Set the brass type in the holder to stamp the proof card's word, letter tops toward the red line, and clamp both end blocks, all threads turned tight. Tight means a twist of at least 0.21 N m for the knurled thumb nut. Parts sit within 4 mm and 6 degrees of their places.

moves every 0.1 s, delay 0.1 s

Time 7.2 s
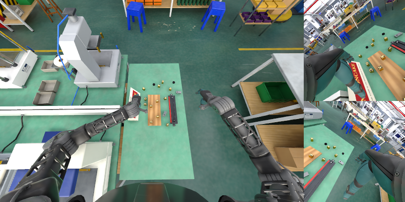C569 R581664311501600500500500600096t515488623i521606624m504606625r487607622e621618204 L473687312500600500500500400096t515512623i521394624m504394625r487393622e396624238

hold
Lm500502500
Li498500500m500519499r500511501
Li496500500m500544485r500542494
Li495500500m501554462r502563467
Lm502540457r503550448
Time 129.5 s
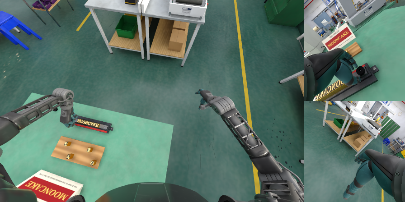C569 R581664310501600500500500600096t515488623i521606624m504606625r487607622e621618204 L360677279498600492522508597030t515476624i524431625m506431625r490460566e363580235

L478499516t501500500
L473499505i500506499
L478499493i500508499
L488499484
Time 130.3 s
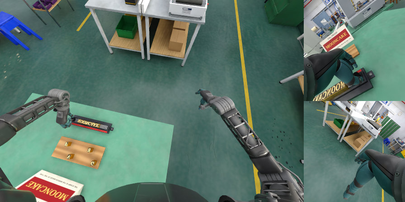C569 R581664311500600500500500600096t515488623i521606624m504606625r487607622e622618204 L355676277497600494521507597036t522482625i524431625m506431625r490460566e363580233

L517502506t492492499e505500511
L505500505t498498500
Lt501500500
hold
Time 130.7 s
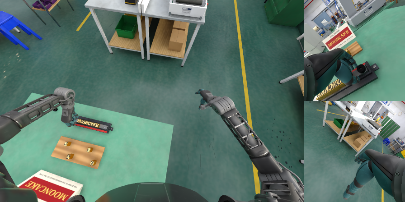C569 R581664311501600500500500600096t515488623i521606624m504606625r487607622e621618204 L361677279498600493521508597029t513475624i524431625m506431625r490460566e364580236

hold
hold
L494500510
L488500517
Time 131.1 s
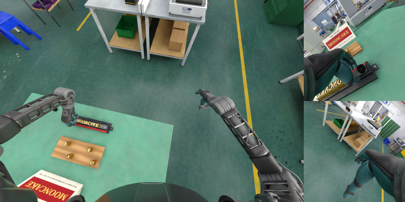C569 R581664310501600500500500600096t515488623i521606624m504606625r487607622e621618204 L361677280498600492522508597029t515475624i524431625m506431625r490460566e364580236

L480500514
L473499506i500506499
L477499494i500509499m501502500
L488499484m501506499
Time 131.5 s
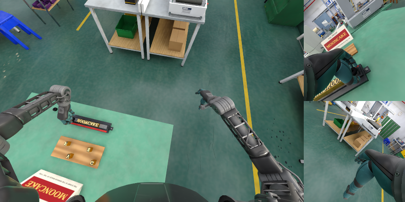C569 R581664310501600500500500600096t515488623i521606624m504606625r487607622e621618204 L352677283498600492521508597032t515475624i524430625m506427626r490460566e366581239

L507500479i500501500
L521500483i500499500
L526501497m500499500
L526502508m500499500
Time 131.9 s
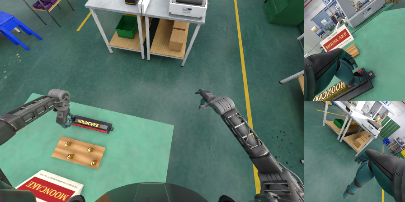C569 R581664311500600500500500600096t515488623i521606624m504606625r487607622e622618204 L356676277498600493521507597036t523483625i524432625m507431625r490460566e363579233

L511502516t492491499
L493500521t498497500
L479499515t500499500
L473499505t501501500
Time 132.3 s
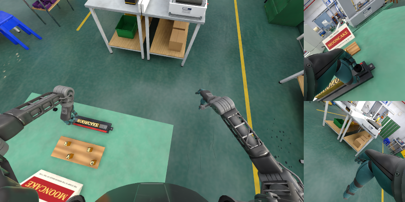C569 R581664310501600500500500600096t515488623i521606624m504606625r487607622e621618204 L358677283498600492521508597032t514474624i524423626m507430625r490460566e365581238

L478499494i500508499
L488499484i500503500m500506499
L507500479i500500501
L521500483i500499500m500501500
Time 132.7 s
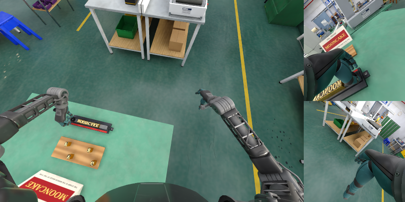C569 R581664311501600500500500600096t515488623i521606624m504606625r487607622e621618204 L351677279498600493521508597029t515476624i524432625m506431625r490460566e364581236

L527501497
L526502507m500499500
L511502515t493491499
L493500522t499498500
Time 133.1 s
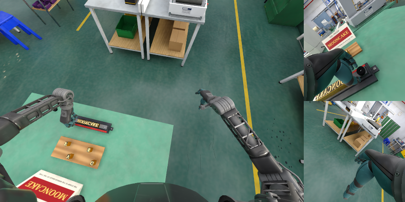C569 R581664310501600500500500600096t515488623i521606624m504606625r487607622e621618204 L360677279498600492522508597030t515476624i524431625m506431625r490460566e363580235

L479499516
L473499505
L478499493t501501500i499508499
L488499484m501506499
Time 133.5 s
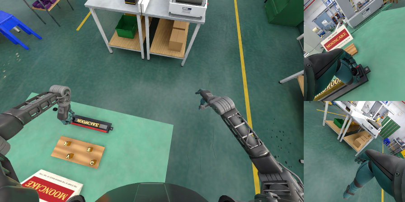C569 R581664310501600500500500600096t515488623i521606624m504606625r487607622e621618204 L352677283498600492521508597031t514475624i524430625m506427626r490460566e366582238

L507500479i500501500e491491487
L521501483i500499501m500501500
L527501497
L526502507t492493499m500499500
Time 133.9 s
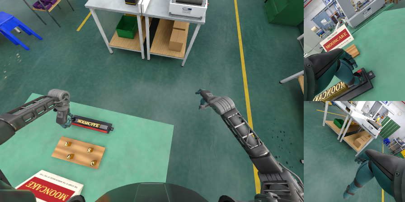C569 R581664311500600500500500600096t515488623i521606624m504606625r487607622e622618204 L355676277497600494521507597037t523483625i524431626m507431625r490460566e363579233

L512502516t492491499
L493500522t498497500
L479499515t501500500
L472499505i501506499
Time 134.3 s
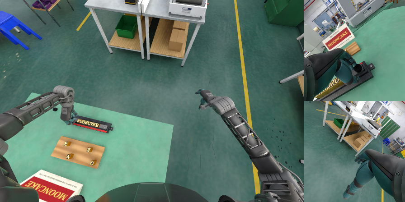C569 R581664310501600500500500600096t515488623i521606624m504606625r487607622e621618204 L358677283498600492521508597033t514474624i523423627m507430626r490460566e365581239

L478499493t501501500i500509498
L489499484i500503499m500506499
L507500479i500500499
L520500484i500499500m500501500
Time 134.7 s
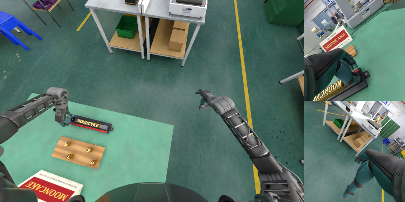C569 R581664311501600500500500600096t515488623i521606624m504606625r487607622e621618204 L351677279498600493521508597029t515476625i524432625m506431626r490460566e364580236

L526501497m500499500
L527502508t492494499
L513502515t491491499
L493500521t497497499
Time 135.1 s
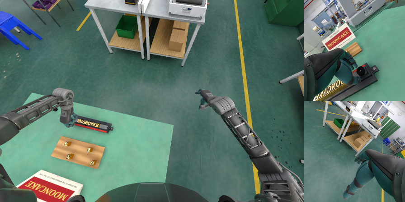C569 R581664310501600500500500600096t515488623i521606624m504606625r487607622e621618204 L360677279498600493522508597030t516476625i524431625m506431626r490460566e363580235

L478499515t499500500
L472499506t501501500
L478499494i500508499
L488499484i500503500m501505498
